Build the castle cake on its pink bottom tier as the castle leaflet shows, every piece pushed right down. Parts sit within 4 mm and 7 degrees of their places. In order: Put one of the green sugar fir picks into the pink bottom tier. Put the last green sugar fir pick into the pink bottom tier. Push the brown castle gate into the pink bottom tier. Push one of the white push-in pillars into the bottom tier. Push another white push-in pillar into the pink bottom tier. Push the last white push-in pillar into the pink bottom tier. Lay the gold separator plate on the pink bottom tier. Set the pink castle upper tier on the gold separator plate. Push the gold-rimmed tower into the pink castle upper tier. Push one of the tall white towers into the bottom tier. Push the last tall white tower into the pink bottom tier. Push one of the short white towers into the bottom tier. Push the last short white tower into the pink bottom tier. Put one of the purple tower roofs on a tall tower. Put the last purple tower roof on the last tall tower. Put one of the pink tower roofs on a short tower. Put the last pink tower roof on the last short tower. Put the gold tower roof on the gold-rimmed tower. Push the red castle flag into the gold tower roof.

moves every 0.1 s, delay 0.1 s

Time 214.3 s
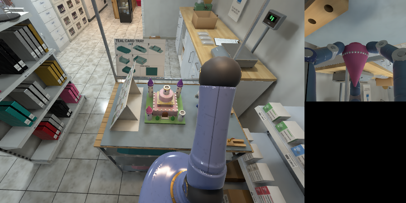C550 R583654391532583545455472585040t500472646i525514646m476513646e536544311

R456488470498501501500
R456487470498501501500
R457488470498502500500
R456488470498502500500
R456488470
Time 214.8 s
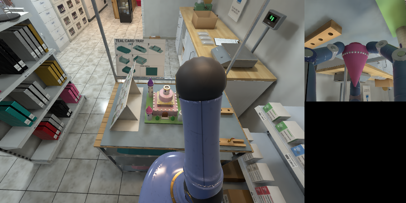C550 R560648374532585542457473586040t500472646i525514646m476513646e518537295

R459490472499501500500
R468498478499501500500
R477506485
R488511493
R495511497
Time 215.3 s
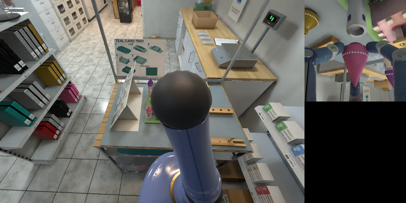C550 R546648364533585541458474587040t500472646i525514646m476513646e509536284

R499507499
R500502500499500501500
hold
R500499500
hold
